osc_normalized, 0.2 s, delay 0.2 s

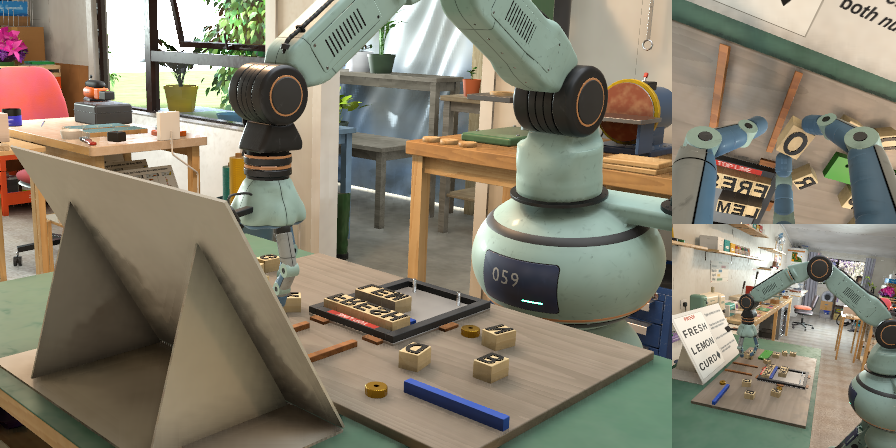R 590 -47 78, 1 0 -100, -21 -98 0, 41, tips 0 -27 147, 25 14 147, -25 14 147. Base. Camera 1264 735 412, -69 -68 -23, -70 71 2

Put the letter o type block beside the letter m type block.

[-0.296, 0.140, 0.013, -0.003, 0.006, 0.073, 0.46, 0.000, 0.000, 0.000, 0.000, 0.000, 0.000, 0.000, 0.000, 0.000, 0.000, 0.000, 0.000]
